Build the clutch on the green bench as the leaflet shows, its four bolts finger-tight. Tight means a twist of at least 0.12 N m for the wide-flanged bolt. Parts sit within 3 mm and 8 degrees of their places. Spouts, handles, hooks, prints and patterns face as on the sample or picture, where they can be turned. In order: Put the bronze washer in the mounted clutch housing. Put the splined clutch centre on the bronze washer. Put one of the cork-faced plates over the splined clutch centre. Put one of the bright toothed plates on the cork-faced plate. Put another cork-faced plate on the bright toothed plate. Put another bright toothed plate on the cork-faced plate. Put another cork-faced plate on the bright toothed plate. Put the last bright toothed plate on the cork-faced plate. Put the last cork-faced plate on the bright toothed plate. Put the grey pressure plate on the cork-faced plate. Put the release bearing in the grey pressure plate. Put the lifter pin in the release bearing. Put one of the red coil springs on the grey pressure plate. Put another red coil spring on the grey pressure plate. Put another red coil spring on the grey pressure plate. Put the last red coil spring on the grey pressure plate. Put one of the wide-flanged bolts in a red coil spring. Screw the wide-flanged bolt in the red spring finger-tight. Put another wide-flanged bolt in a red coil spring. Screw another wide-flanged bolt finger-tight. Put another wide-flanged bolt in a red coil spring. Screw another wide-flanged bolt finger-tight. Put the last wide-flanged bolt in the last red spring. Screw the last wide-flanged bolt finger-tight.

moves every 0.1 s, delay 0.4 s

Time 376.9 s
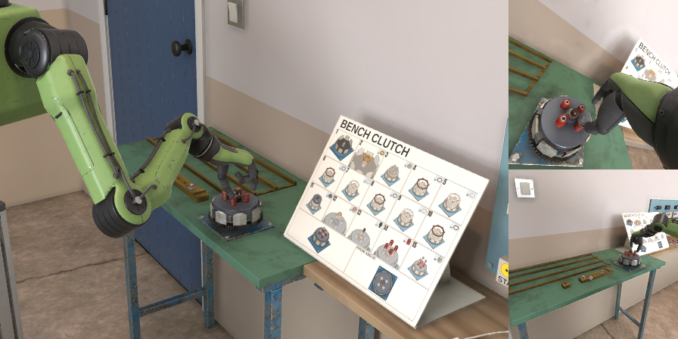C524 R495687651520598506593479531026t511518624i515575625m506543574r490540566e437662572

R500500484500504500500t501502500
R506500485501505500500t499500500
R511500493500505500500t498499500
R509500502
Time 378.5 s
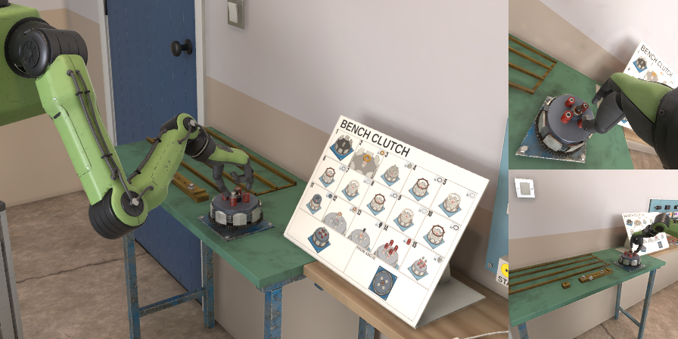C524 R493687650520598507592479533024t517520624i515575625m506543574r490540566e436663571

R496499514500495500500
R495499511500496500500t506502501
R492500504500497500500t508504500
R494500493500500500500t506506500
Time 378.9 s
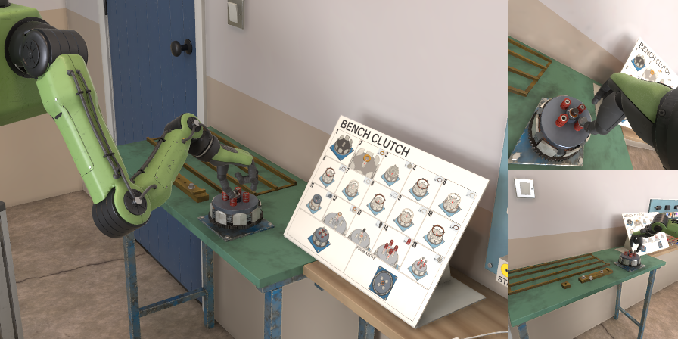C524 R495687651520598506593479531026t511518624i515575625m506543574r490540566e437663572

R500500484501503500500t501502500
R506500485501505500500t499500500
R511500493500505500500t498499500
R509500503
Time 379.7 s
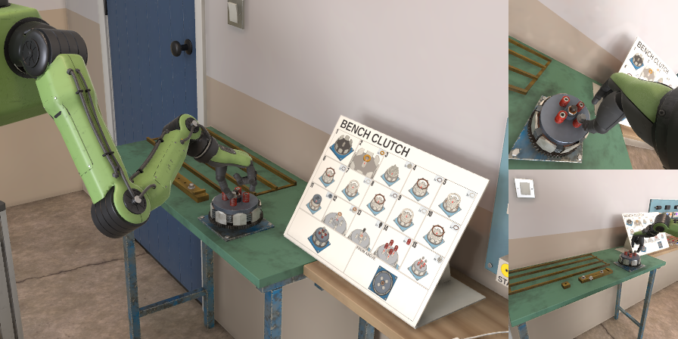C524 R495687649520598506593479530025t516519624i515575625m506543574r490540566e437661569

R492500504t508505500
R492500498500498500500t506506500
Rt501502500
Rt499500500
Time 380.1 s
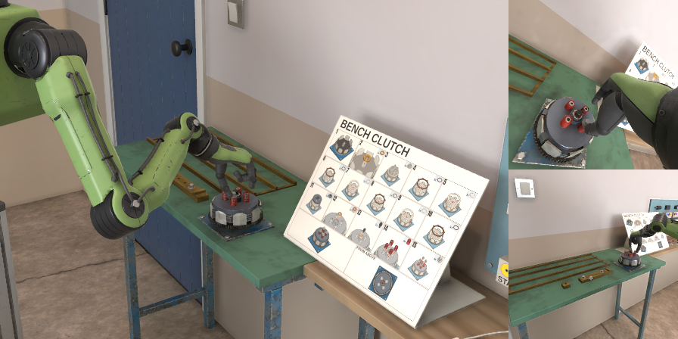C524 R494687654520598507592479534030t510514624i515575625m506543574r490540566e436665574

Rt498499500
hold
R501500496500502500500
R504500487500504500500
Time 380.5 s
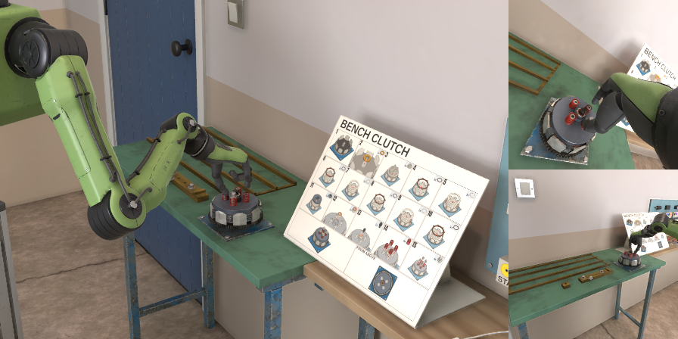C524 R491687653520598507591479536024t517520624i515575625m506543574r490540566e434665573

R508500486500506500500
R511500493500505500500
R509500502
R502500508500499500500
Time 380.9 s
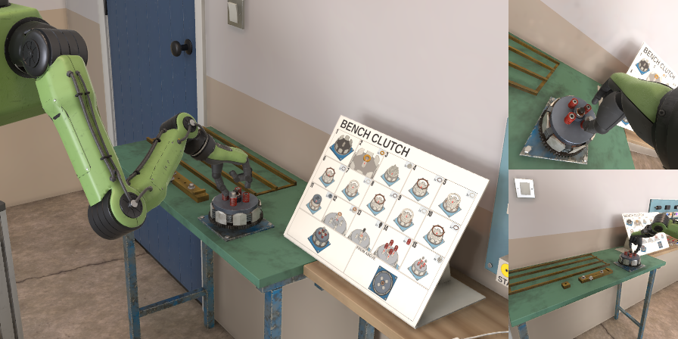C524 R492687652520598507591479535025t516519624i515575625m506543574r490540566e435664573

R497499512500496500500
R496499515501495500500
R495499511501496500500t506502500
R492500503500497500500t508505500
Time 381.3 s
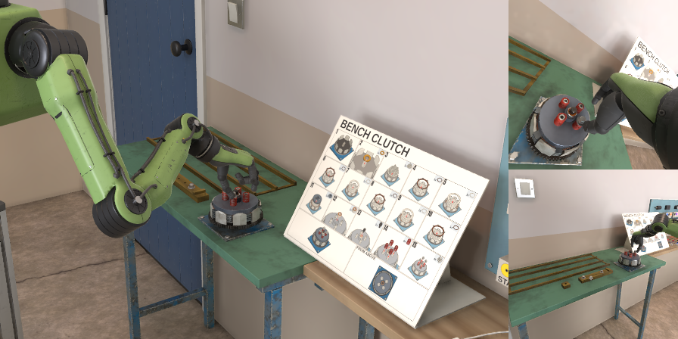C524 R495688650520598506593479530026t514518624i515575625m506543574r490540566e438662571

R494500493500500500500t505506500
R500500484500503500500t501502500
R506500485500505500500t499500500
R511500493500505500500t498499500
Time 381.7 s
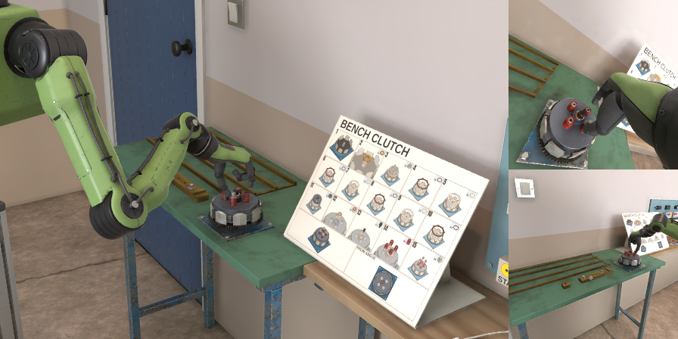C524 R493687654520598507591479535028t514516624i515575625m506543574r490540566e435665575

R509500503
R502500509500499500500
R497499512500496500500
R496499514500495500500
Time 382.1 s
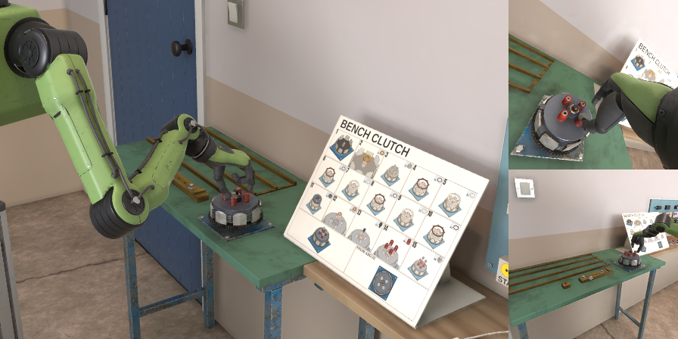C524 R493688649520598506593479531025t516519624i515575625m506543574r490540566e437661569

R495499511500496500500t506502501
R492500503t508505500
R494500493501500500500t507506500
R500500484501503500500t502502500
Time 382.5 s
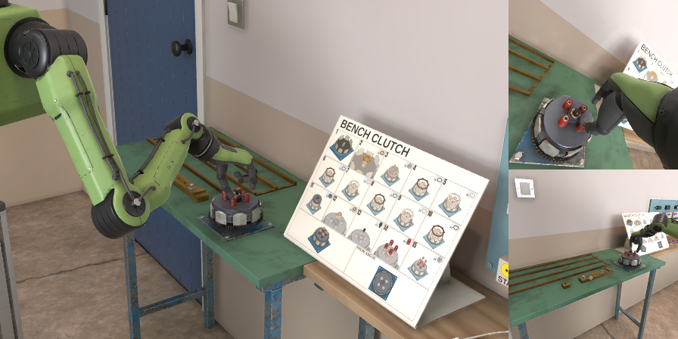C524 R494687652520598506592479533028t509516624i515575625m506543574r490540566e436664573

R506500485500505500500t499500500
R511500493500505500500t497499500
R509500503
R502499509500499500500
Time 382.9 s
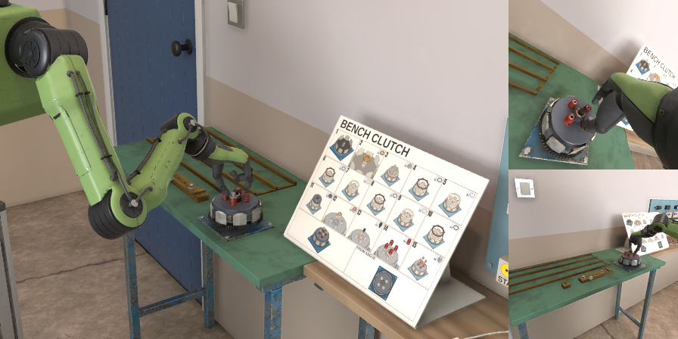C524 R492687652520598507591479535024t518520624i515575625m506543574r490540566e435664573

R497499512500496500500
R496499514500495500500t504501500
R495499511500496500500
R492500504500497500500t508504500
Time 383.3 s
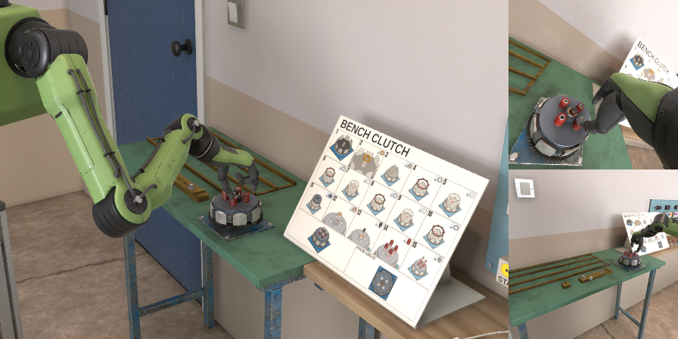C524 R495688650520598507593479530026t513518624i515575625m506543574r490540566e438662570

R494500494500500500500t506506500
R499500484500503500500t502502500
R506500484500505500500t499500500
R511500493500505500500
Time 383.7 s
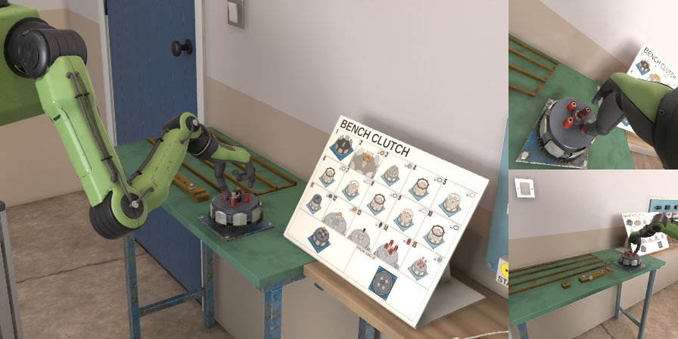C524 R493687654520598507591479535028t514516624i515575625m506543574r490540566e435665575

R510500503
R503500509500499500500t499500500
R497499512500496500500
R496499514501495500500
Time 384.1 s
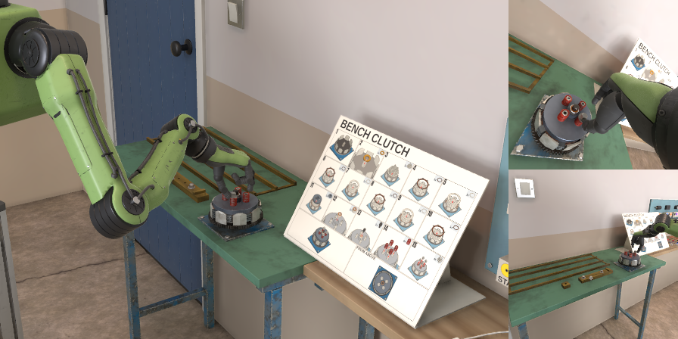C524 R493688649520598506593479531025t516519624i515575625m506543574r490540566e437661569

R495499511501496500500t506502500
R492500504500497500500t508505500
R494500494500500500500t507507500
R499500484500504500500t502503500
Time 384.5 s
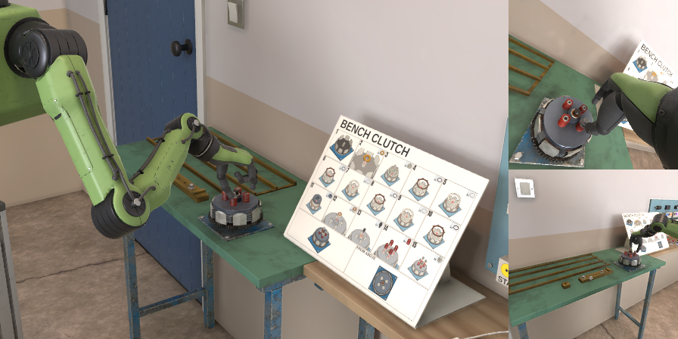C524 R494688652520598506592479533028t509516624i515575625m506543574r490540566e436664573

R506500484500505500500t499500500
R511500493500505500500t498499500
R509500503
R502500509500499500500t499499500
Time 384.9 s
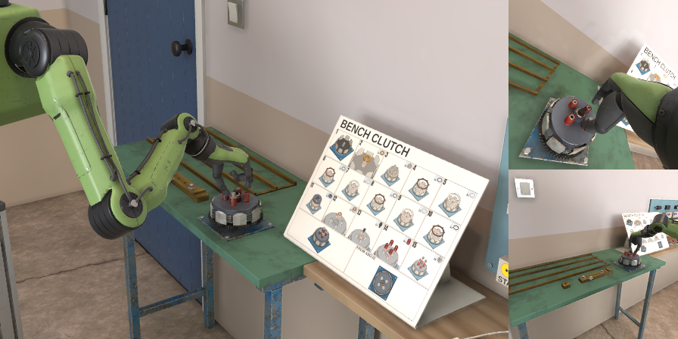C524 R492687653520598507591479535024t517520624i515575625m506543574r490540566e435664573

R497499512500496500500
R496499514500495500500
R495499511500496500500t506501501
R492500504500497500500t508505500
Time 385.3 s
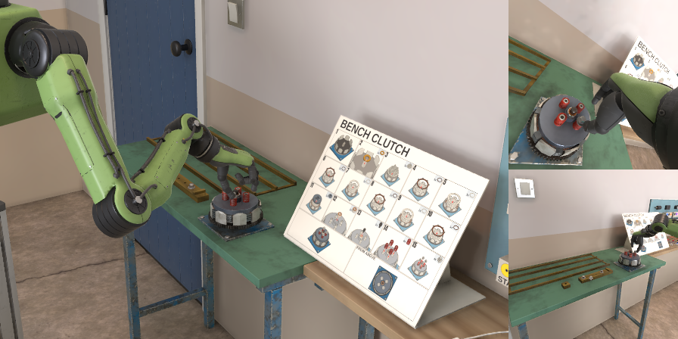C524 R495688650520598506593479530026t513518624i515575625m506543574r490540566e438662571

R494500493500500500500t506506500
R500500484501503500500t501502500
R506500485501505500500t498500500
R511500493500505500500
